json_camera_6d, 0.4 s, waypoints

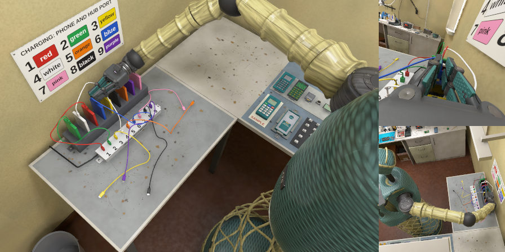R -372 -123 1144, -63 70 -34, -78 -56 28, 11. Camera 1117, 7 -53 -84
{"arm": {"position": [-0.372, -0.123, 1.144], "rotation": [-0.003, -0.437, -0.899, -0.780, -0.562, 0.276], "gripper": 0.011}}

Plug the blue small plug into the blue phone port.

{"arm": {"position": [-0.374, -0.117, 1.148], "rotation": [-0.003, -0.437, -0.900, -0.779, -0.563, 0.276], "gripper": 0.009}}
